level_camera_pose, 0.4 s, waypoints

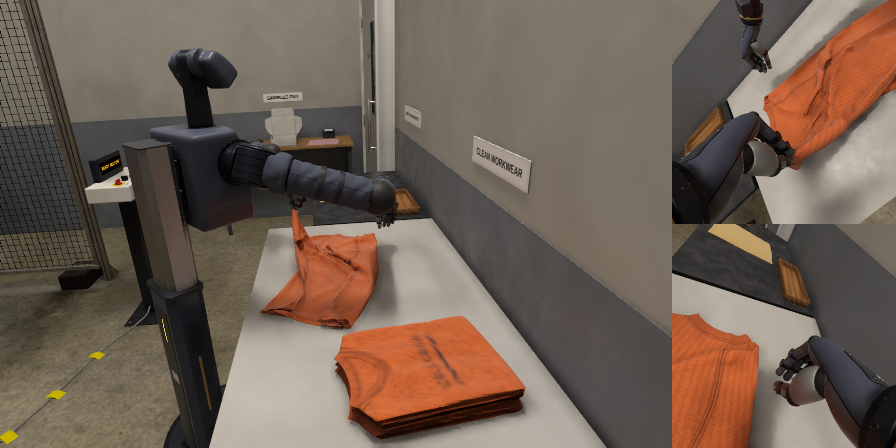R 138 574 1479, -9 100 4, 42 0 91, 6, tips 14 36 124, 21 57 125, 4 57 125, -13 58 122, -27 60 110. L -185 512 1552, -14 99 2, -98 -14 14, 0, tips 14 -39 125, 22 -50 125, 5 -51 126, -13 -47 121, -28 -49 110. Base. Camera 1499, -2 36 93, 100 5 0
R535643620491600504542500591006t500500500i500500500m500500500r500500500l500500500 L454628638486599502402486514000t500500500i500500500m500500500r500500500l500500500 B500500500

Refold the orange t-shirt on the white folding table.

R528656635498600501530500596006 Lt504467484i497518492m500511494l500499500
